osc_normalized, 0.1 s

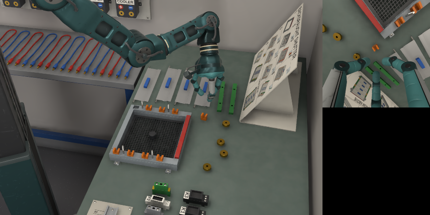R 528 62 108, 0 0 -100, 21 98 0, 31, tips 0 -24 152, 20 12 153, -21 12 153. Base. Camera 62 -958 1022, 21 72 -66, 95 -31 -4

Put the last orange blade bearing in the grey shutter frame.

[-0.021, 0.003, -0.039, 0.000, 0.000, 0.000, 0.58, 0.000, 0.000, 0.000, 0.000, 0.000, 0.000, 0.000, 0.000, 0.000, 0.000, 0.000, 0.000]
